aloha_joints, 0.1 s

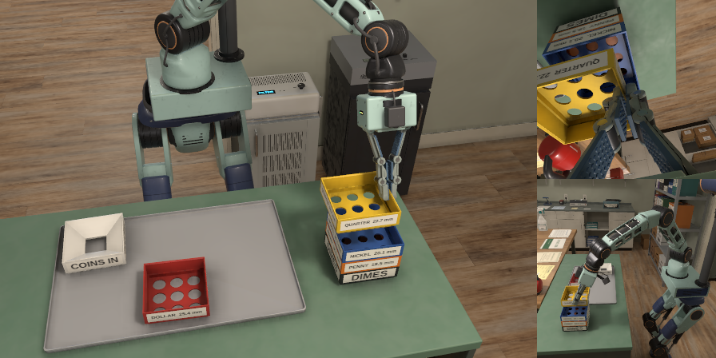R joints -36 39 -5 72 -14 50 43, 645 316 180, 42 -2 -91, 5 100 0, 2. Torso joints 349. Base. Camera 1360 -93 864, -75 18 -64, 23 97 1
[-0.627, 0.676, -0.088, 1.253, -0.251, 0.866, 0.749, 0.01, 0.349, 0.000, 0.000, 0.000]

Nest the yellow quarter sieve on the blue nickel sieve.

[-0.650, 0.749, -0.098, 1.184, -0.260, 0.883, 0.777, 0.00, 0.349, 0.000, 0.000, 0.000]
